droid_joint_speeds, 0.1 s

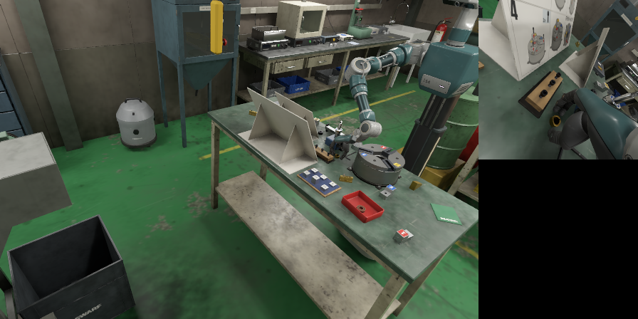R joints 78 11 -119 76 -114 90 -27, 538 -66 836, -1 0 -100, 22 -98 0, 34, tips 15 22 124, 24 71 125, 6 71 125, -10 40 66, -21 39 60. Torso joints 782. Base. Camera 1586 724 1618, -42 -70 -58, -88 47 6

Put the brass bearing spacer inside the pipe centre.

[0.00, 0.00, 0.00, 0.00, 0.00, 0.00, 0.00, 0.67, 0.000, 0.021, 0.000, 0.000, -0.025, 0.000, 0.000, -0.031, 0.001, 0.000, 0.000, 0.000, 0.000, 0.000, 0.000, 0.000, 0.000, 0.000, 0.00]
